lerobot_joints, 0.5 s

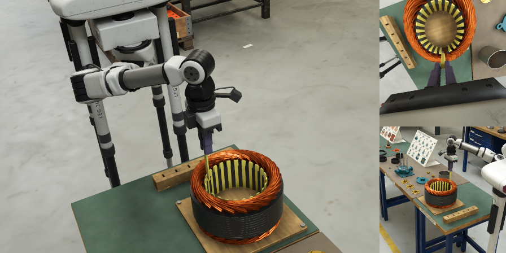R joints 40 109 -77 81 -72 105 -46, 786 28 1075, 0 0 -100, 100 2 0, 12. Torso joints 592. Base. Camera 1635 -278 1725, -80 25 -54, 37 92 -11
{"j1.pos": 40.4, "j2.pos": 108.8, "j3.pos": -77.1, "j4.pos": 81.1, "j5.pos": -72.5, "j6.pos": 105.0, "j7.pos": -46.3, "grip.pos": 11, "t1.pos": 591.6, "forward.pos": 0.0, "left.pos": 0.0, "turn_left.pos": 0.0}

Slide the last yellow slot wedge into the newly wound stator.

{"j1.pos": 40.3, "j2.pos": 107.9, "j3.pos": -78.1, "j4.pos": 80.5, "j5.pos": -73.8, "j6.pos": 104.0, "j7.pos": -47.3, "grip.pos": 0, "t1.pos": 591.8, "forward.pos": -0.1, "left.pos": 0.0, "turn_left.pos": 0.0}
